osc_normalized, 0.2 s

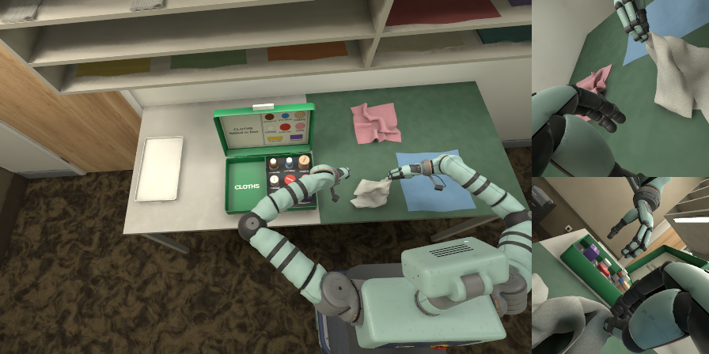R 531 -94 108, 4 50 -87, 7 86 50, 0, tips 14 38 102, 16 50 104, 5 46 104. L 512 132 152, 2 -3 -100, -58 82 -4, 59, tips 12 -3 104, 18 -75 105, 3 -75 105. Base. Camera 94 363 1209, 40 5 -92, -3 -100 -7

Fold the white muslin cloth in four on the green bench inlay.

[0.000, 0.000, 0.000, 0.000, 0.000, 0.000, 1.00, 0.000, 0.000, 0.000, 0.000, 0.000, 0.000, 0.000, 0.000, 0.000, -0.001, 0.001, 0.003, 0.002, 0.006, -0.002, -0.47, 0.000, 0.000, 0.000, 0.000, 0.000, 0.000, 0.000, 0.000, 0.000, 0.000, 0.000, 0.000]
